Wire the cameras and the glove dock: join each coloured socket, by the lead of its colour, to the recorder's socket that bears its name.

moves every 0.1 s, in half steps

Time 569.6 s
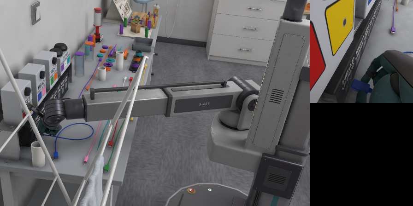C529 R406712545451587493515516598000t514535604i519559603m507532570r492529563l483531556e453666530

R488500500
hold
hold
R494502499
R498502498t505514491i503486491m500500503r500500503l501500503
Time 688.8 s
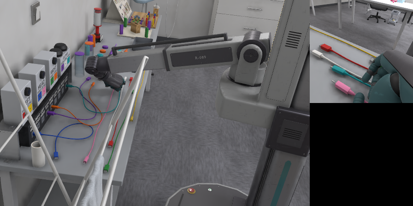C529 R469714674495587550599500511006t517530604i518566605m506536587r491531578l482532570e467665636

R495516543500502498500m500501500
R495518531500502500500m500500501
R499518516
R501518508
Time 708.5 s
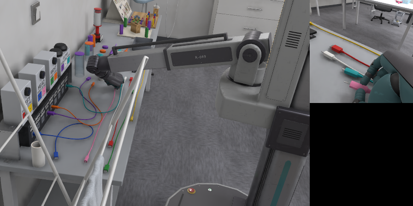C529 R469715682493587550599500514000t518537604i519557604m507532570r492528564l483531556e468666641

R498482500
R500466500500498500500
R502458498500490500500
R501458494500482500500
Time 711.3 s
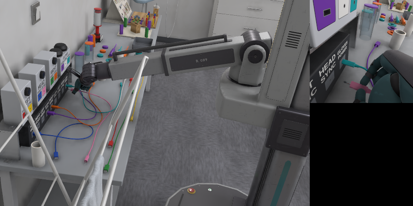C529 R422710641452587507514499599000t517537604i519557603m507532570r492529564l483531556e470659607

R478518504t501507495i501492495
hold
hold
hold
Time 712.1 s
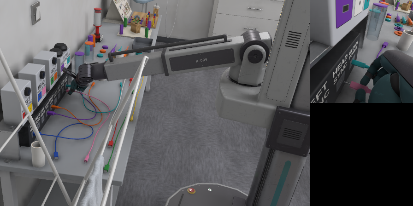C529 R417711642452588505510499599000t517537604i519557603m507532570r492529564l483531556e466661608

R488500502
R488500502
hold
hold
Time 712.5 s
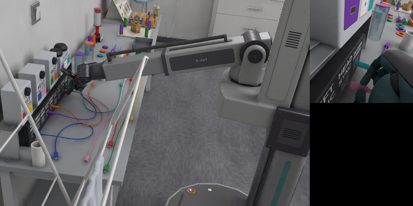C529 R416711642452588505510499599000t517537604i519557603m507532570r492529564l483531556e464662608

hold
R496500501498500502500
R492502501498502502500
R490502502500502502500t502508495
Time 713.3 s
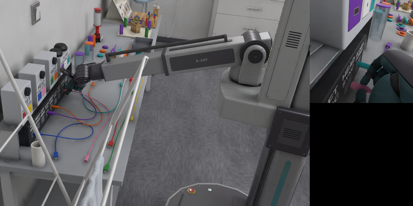C529 R414711642451587506511500599000t516537604i519557603m507532570r492529564l483531556e463662608

Rt504516489i504484489
Rt504519487i504482487
R490500502t505522484i505480484
R486502502i505480483
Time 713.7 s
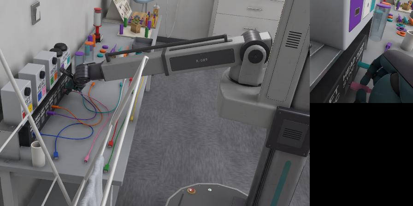C529 R414711642451587506511500599000t516537604i519557603m507532570r492529564l483531556e462662608

R482502501t505522483
R480502501
hold
hold
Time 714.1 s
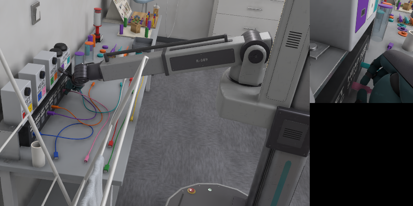C529 R412711642451587506511500599000t515538604i519557603m507532570r492529564l483531556e461662608

hold
R490502502
Rt504517489i504483488r500500499
R494502503t501506497i501494497l500500501
R496502503t500499500i500501500r499500500l500500499
R498502502r499500500l500500499
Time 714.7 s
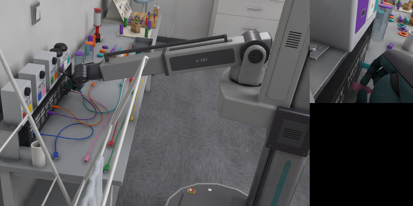C529 R412711642451587506511500599000t514537604i519558604m507532570r492529564l483531556e461662608

R500502502t501499500i500501500r500500499l501500500
Rt501499500r501500500l500500501
Rt500496500i499503501
Rt500492499i499507501m500500504r500500503l500500504
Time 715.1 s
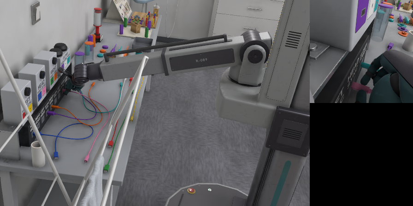C529 R412711642451587506511500599000t515536604i519559604m507532570r492529564l483531556e461662608

Rt502492500i499508501m500501507l500500508
Rt502497500i499504500m500502512r499501509l500501510
R502496502l500500505
R512482500i500499500m500502506r499501504l500500506
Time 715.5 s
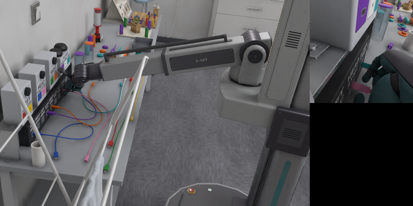C529 R412711642451587506511500599006t517529604i518567605m507534581r492529573l482531564e461662608

R526468498m499502504r500501503l500501506
R536456494500498500500r500501503
R543452489500494500500m500501503r500501503l500501502
R546462474500482500500m500501503l500501502
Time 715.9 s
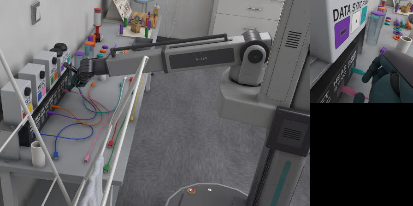C529 R419702641451587505509499600006t517530604i518566605m506535584r492531577l482532569e469654607

R546476458500472500500
R542488450498464500500
R540494449498462500500
R538496447500462500500
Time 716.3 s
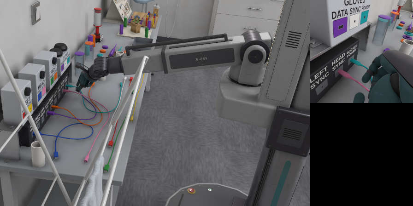C529 R429699630451587493485500599007t517530604i518566605m506536586r492531578l482532570e485651604

R538496447500462500500
R538496447498462500500
R538496447498462498500
R538496447500460500500
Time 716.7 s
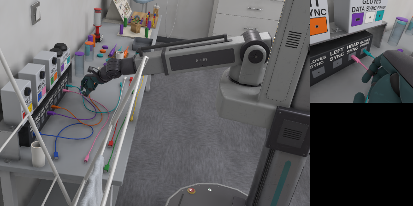C529 R437698618455587480458500591007t517530604i518566605m506536586r492531578l482532570e498649601

R536496447498460500500
R536496447498462500500
R536496447498462498500
R538496447498462498500
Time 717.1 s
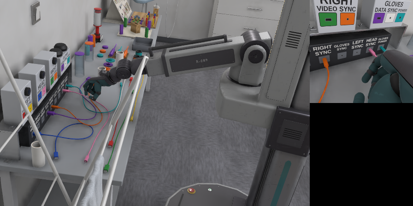C529 R445697606462587468435500576007t517530604i518566605m506536586r492531578l482532570e508648600

R537496445498460500500
R535496445498460500500
R534496446498460500500
R535496445498460498500
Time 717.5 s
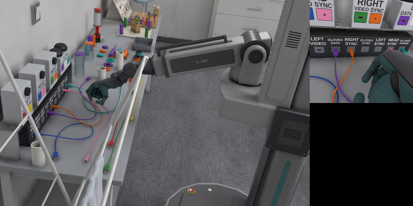C529 R453696595471587460418499557007t517530604i518566605m506536586r492531578l482532570e516647599

R535496445498460498500
R534496446498462498500
R529498444498462500500
R527498445498460500500
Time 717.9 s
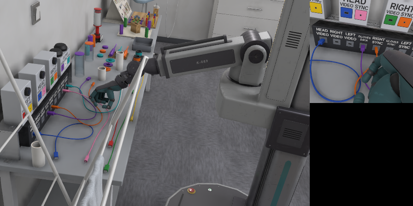C529 R461695581485587453404499529007t517530604i518566605m506536586r492531578l482532570e520646597

R525502445498460498500
R531514440498462498500
R534530438498466498500
R525552445498478498500
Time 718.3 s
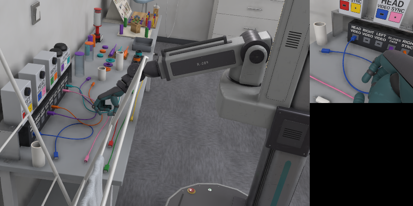C529 R469698568498587450400499502007t517530604i518566605m506536586r492531578l482532570e521648594

R511570458500490498500
R503570469500496498500
R498554478
R498530490
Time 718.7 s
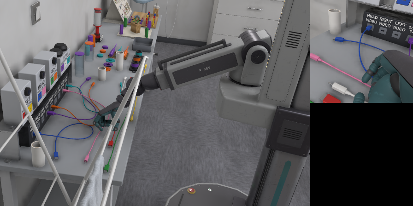C529 R470712560501587450400500498007t517530604i518566605m506536586r492531578l482532570e520659589

R500510498
hold
hold
R499500492504496501500t500501500i500498500
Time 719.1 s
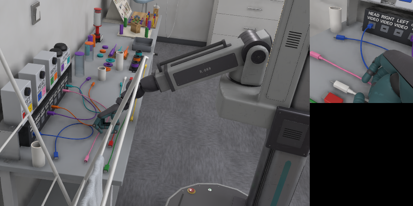C529 R470713560501587450400500498007t517530604i518566605m506536586r492531578l482532570e520660589

R497500480511490502500t501505500i501495499
R496502464519484503500
R496502452525480504500i501495499
R495502448527478506500t500502500i501495499
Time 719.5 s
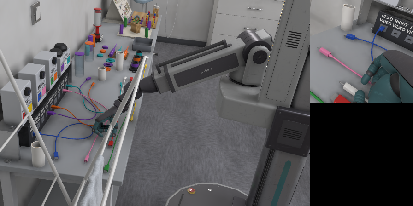C529 R470714554504591460401499489000t518534604i519562604m506536586r492531578l482532570e518658581

R496502450527478504500
R497504460521482503500t500502500i500498500
R499508472515486504500t500503500
R500516488509492503500t500502500
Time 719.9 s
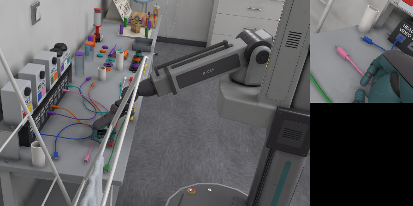C529 R470715545505598479404500474000t518537604i519558604m506536587r492531578l482532570e515657570

R500522502t500503498i501496498m500500499r500500498l501500499
R499518516500502500500t499500500i500500499m500500501r499500500l500500501
R500512526500506498500t500501500i500501500
R502506536500506498500i499502501m500500501l500500501
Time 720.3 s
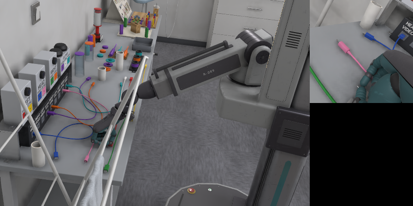C529 R470718547505598480403500474000t518540602i519557603m506536587r491531578l481532570e515659571

R503504540500506500500t499499502
R503504542500508500500t498497502
R503504542500508500500t498497503
R503504542500508500500t497496503
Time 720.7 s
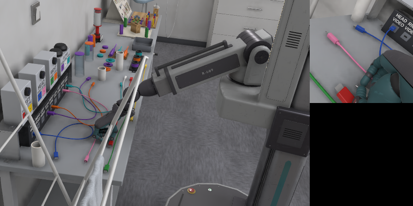C529 R470718555505598480402501479000t518541603i519558604m506536587r491531578l481532571e517659577

R501502544500508502500
R503498540500508502500t499498501
R502494534498506500500
R499486520496504499500t501501499
